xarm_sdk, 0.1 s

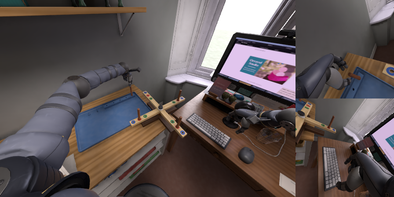R 538 -322 183, 0 0 -100, 95 30 0, 42, tips 15 8 124, 15 86 125, 7 44 74, -10 40 66, -22 39 59. L 760 377 157, 0 0 -100, -93 -36 0, 31, tips 15 -24 125, 23 -70 126, 6 -70 125, -10 -40 66, -21 -39 59. Base. Head 17 43. Camera 129 24 639, 70 22 -68, 30 -96 0
right.set_servo_cartesian([537.7, -321.8, 183.3, 179.9, 0.2, 107.3])
right.set_gripper_position(371)
right.move_thumb(15.1, 7.9, 124.2)
right.move_index(15.5, 85.8, 125.5)
right.move_middle(6.5, 43.8, 74.0)
right.move_ring(-9.6, 39.8, 66.1)
right.move_little(-21.5, 39.1, 59.2)
left.set_servo_cartesian([760.3, 376.8, 157.0, 180.0, -0.1, -68.9])
left.set_gripper_position(275)
left.move_thumb(15.0, -23.9, 124.5)
left.move_index(23.3, -70.1, 125.7)
left.move_middle(6.0, -69.7, 125.3)
left.move_ring(-9.8, -40.4, 66.0)
left.move_little(-21.0, -39.2, 59.4)
base.move(0.0, 0.0, 0.0)
head.move(17.2, 42.8)

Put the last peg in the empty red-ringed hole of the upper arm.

right.set_servo_cartesian([537.8, -321.6, 183.3, 179.9, 0.2, 107.3])
right.set_gripper_position(370)
right.move_thumb(15.2, 8.2, 124.2)
right.move_index(15.5, 85.9, 125.5)
right.move_middle(6.5, 43.7, 73.6)
right.move_ring(-9.7, 39.7, 66.1)
right.move_little(-21.3, 39.1, 59.3)
left.set_servo_cartesian([760.5, 376.8, 146.8, 180.0, -0.1, -68.9])
left.set_gripper_position(279)
left.move_thumb(14.8, -23.9, 124.5)
left.move_ring(-9.9, -40.5, 66.1)
left.move_little(-20.7, -39.2, 59.4)
head.move(17.3, 42.8)
